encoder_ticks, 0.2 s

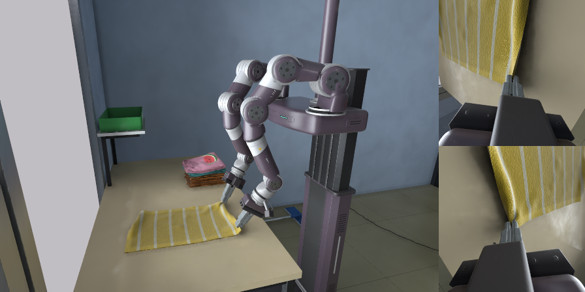R joints -19 83 47 77 0 -61 -70, 335 -94 31, 53 18 -83, 85 -6 52, 3. L joints -15 78 57 70 0 -57 -81, 338 116 32, 52 -14 -84, -84 6 -53, 3. Torso joints 960. Base. Camera 665 966 639, -26 -92 -30, -96 28 0
1831,2992,2581,2926,2048,1356,1249,3,1880,2931,2693,2844,2047,1398,1130,3,960,0,0,2048

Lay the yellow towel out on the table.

1827,2987,2579,2932,2050,1369,1255,1,1880,2920,2694,2855,2044,1409,1132,1,960,0,0,2048
